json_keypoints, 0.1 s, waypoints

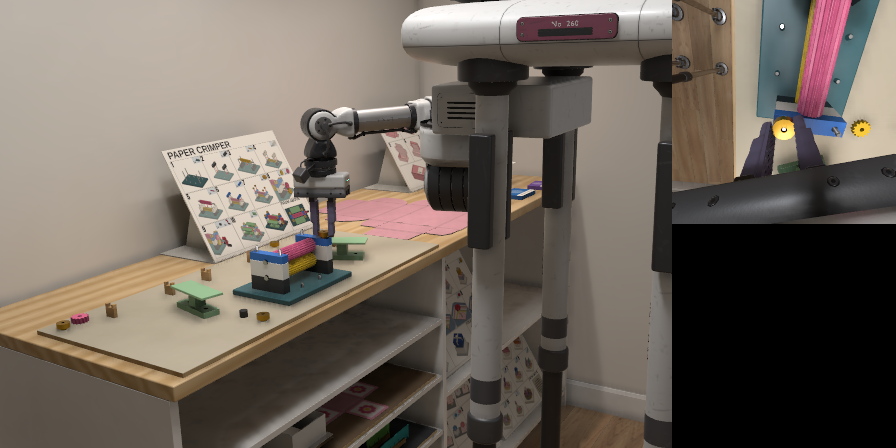R 592 -72 980, 0 0 -100, 94 35 0, 22. Base. Camera -369 1233 1381, 56 -79 -23, -82 -57 -4
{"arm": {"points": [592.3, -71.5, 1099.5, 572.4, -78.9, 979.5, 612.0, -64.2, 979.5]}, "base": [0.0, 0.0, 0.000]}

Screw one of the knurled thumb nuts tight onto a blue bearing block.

{"arm": {"points": [592.1, -72.2, 1100.1, 582.5, -68.8, 980.1, 601.6, -75.6, 980.1]}, "base": [0.1, -0.3, 0.001]}
